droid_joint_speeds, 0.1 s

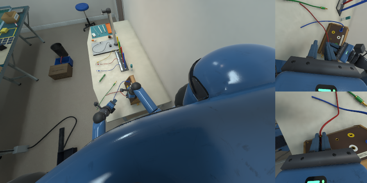R joints -6 -9 107 15 -81 112, 436 -118 881, 25 29 -92, 94 -29 16, 11. L joints -23 -20 119 17 -55 -143, 412 13 952, 54 -49 -68, 9 -77 63, 26. Torso joints 780. Camera 86 -33 1685, 39 -21 -90, -49 -87 0

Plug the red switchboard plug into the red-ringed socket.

[0.01, 0.00, -0.01, 0.01, 0.00, -0.01, 0.92, -0.01, 0.01, -0.01, -0.01, 0.00, 0.01, 0.73, 0.000]
